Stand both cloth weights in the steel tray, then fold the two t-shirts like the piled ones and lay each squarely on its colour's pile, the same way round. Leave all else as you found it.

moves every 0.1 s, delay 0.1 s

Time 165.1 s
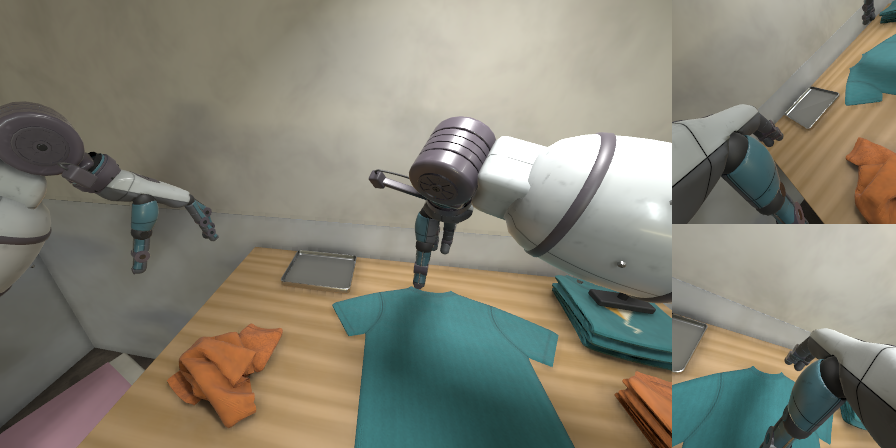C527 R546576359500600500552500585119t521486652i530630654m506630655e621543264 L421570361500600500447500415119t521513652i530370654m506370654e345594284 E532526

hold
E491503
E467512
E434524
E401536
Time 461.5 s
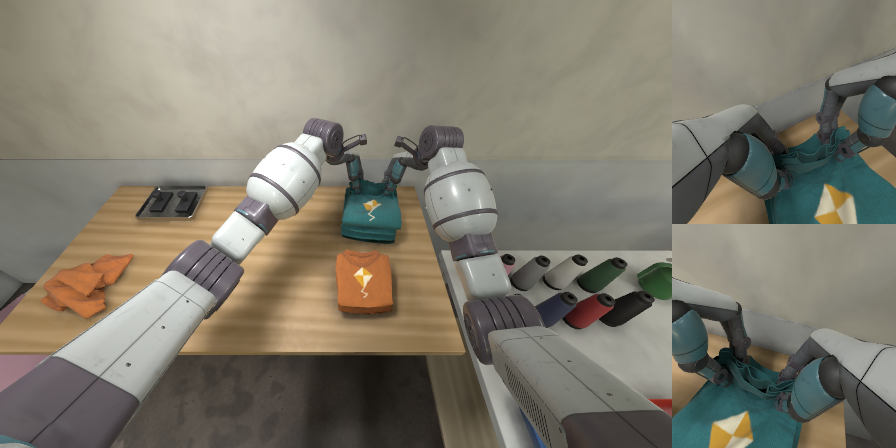C548 R541644418464592483504520598009t521545652i530573654m506575654e578627295 L517644420531592476484480403009t521456653i530427654m506426654e436611311 E500548

Ri500509500 Lt501511500i500490500
Rt500496500i500502500m500502500 Lt500504500i500497500m500498500
Rt500500501m500499500 Li500501500
Rt500501500 Lm500501500
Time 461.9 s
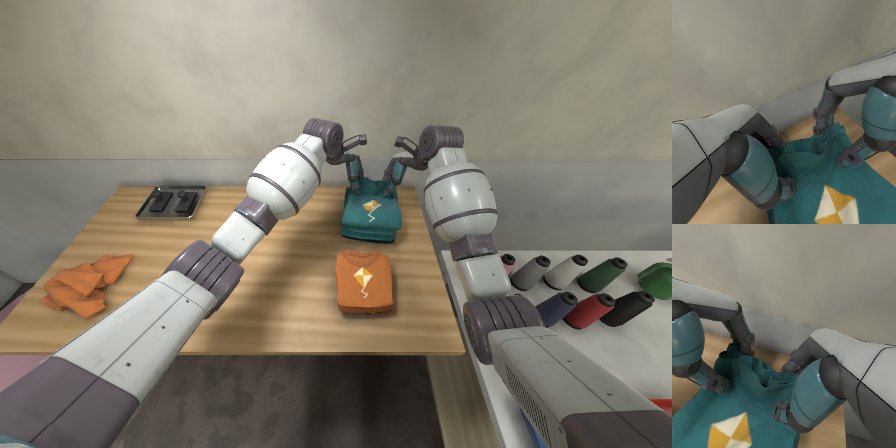C548 R541644418464592483504519598026t522535653i530581655m506581654e578627295 L517644420531592476484480403026t522465653i530419654m506419654e436611311 E500548

R500501501i500499500 L500501501t500499500
L500501502501500500500
R500501502502500500500 L501501502502500500500
R500501504505500499500 L501501503504500500500
R501501505506500499500 L501501504506500499500
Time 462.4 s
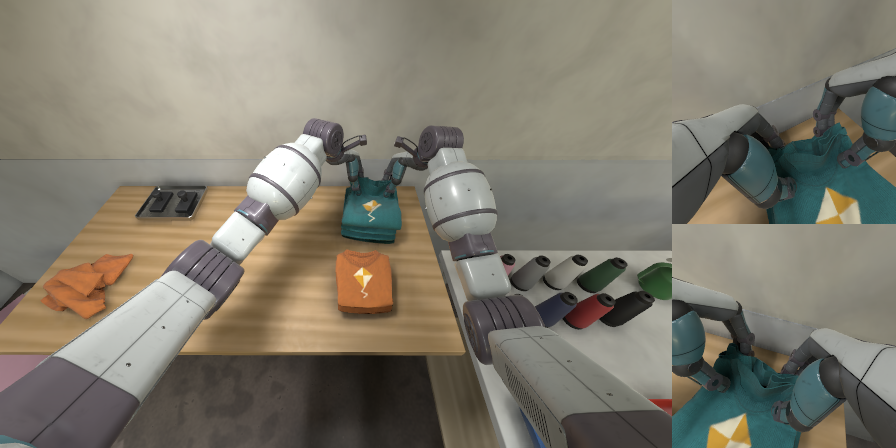C548 R541644419464592485504517598024t522536653i530580655m506580654e578628294 L517644421531592478484482403025t522465653i530420654m506419654e436611311 E500548

R501501505507500499500 L500501505507500499500t500501500i500499500
R500501506508500499500 L500501506508500499500t500498500i500501500m500501500
R500501506509500499500 L500501507510500499500t500494499i500504499m500502499
R501500507511500499500 L500501507511500499500t500492498i500505499m500503499
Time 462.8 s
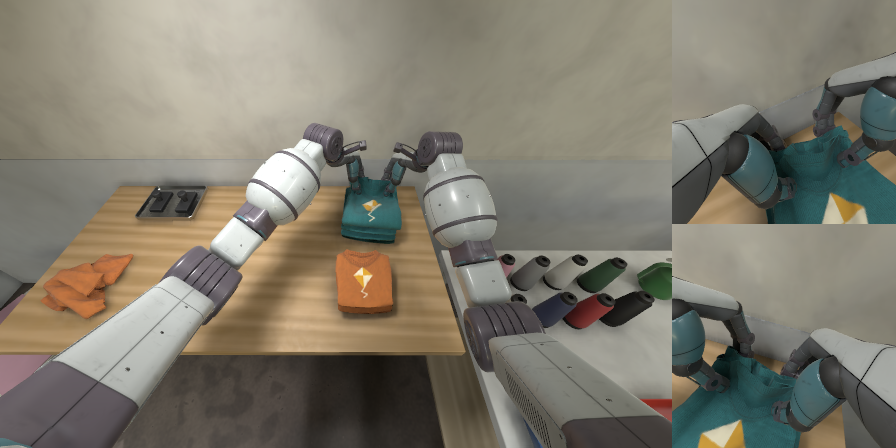C548 R542645422466594495504506600024t522536653i530580655m506580654e579630291 L517645424533594488484493402024t522464653i530420654m506420654e434614309 E500548

R501502506511500499500 L501501506511500499500
R501501507512500499500 L501500507511500498500t500498500i500501500
R501500507512500499500 L501500507512500498500t500501501i500499501
R501500507512500499500 L501500507512499499500t500503501m500500501
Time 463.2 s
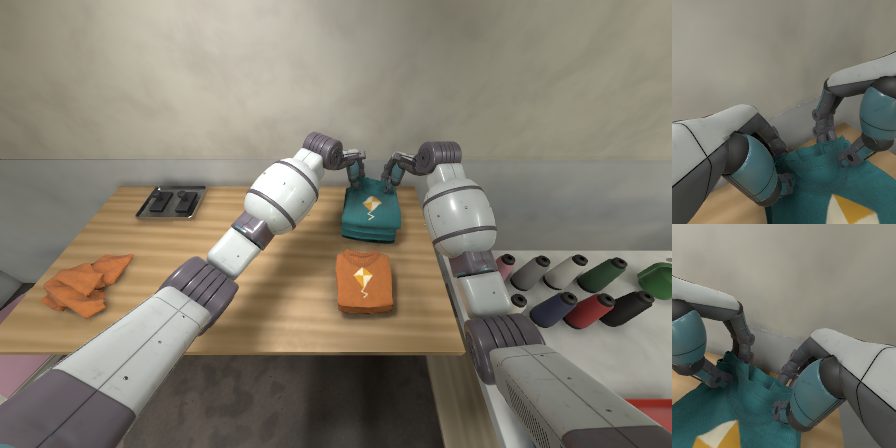C548 R542645426468594511504489599024t522536653i530580655m506580654e579634286 L517645428534594504484510402015t522458652i530424653m506422653e432619305 E500548

R501498507511500499500 L501498507511499499500
R501496506510500499500 L501496507510500498500
R501493505509500499500 L501494505509500499500
R500490504508500500500 L500489504509500499500
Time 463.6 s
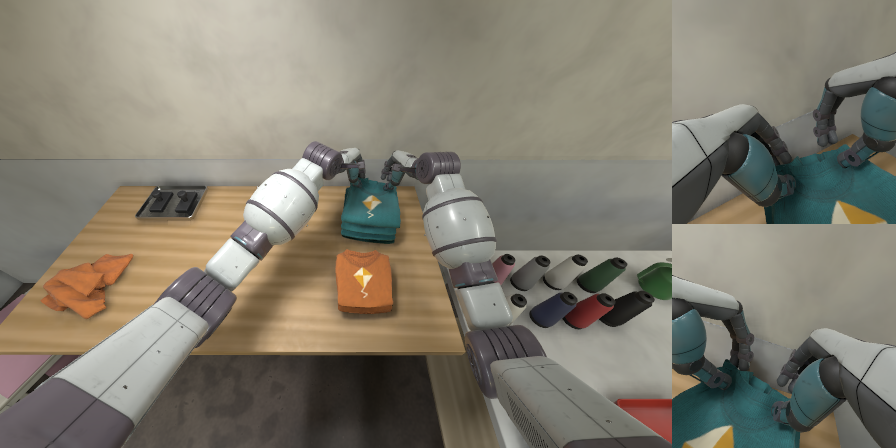C548 R543644429469592524504476597024t522536653i530580655m506580654e579636283 L518644431535592517484524404018t522461652i530423654m506422654e432621302 E500548

R500486502507500500500 L500485502507500499500t500501501
R500481500506500499500 L499482500506500499500t500502501i500498500m500498500
R500478499505500499500 L500478499505500499500t500503501i500497500m500497500e494498500
R499477498504500500500 L500478498503500500500
